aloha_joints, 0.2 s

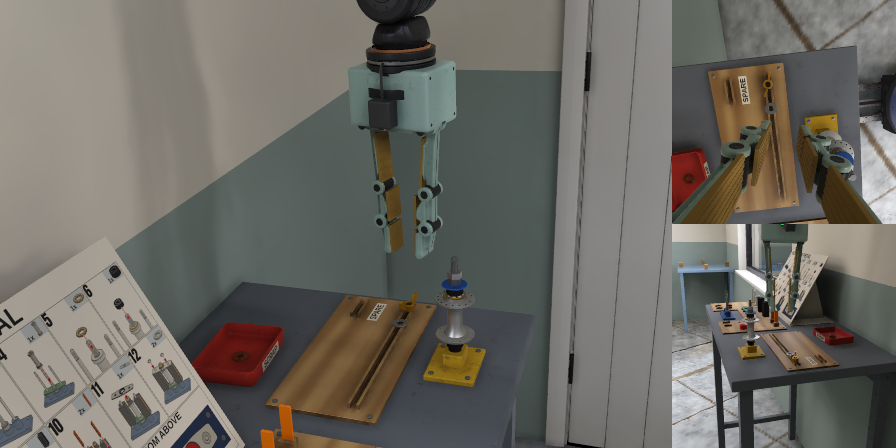R joints 10 41 93 0 46 94, 841 -149 166, -1 1 -100, -97 25 2, 35. Torso joints 164. Camera 548 861 612, 34 -86 -37, -94 -35 -6
[0.183, 0.719, 1.626, 0.005, 0.811, 1.638, 0.20, 0.164]

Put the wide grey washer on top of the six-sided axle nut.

[0.193, 0.783, 1.612, 0.002, 0.748, 1.532, 0.20, 0.164]
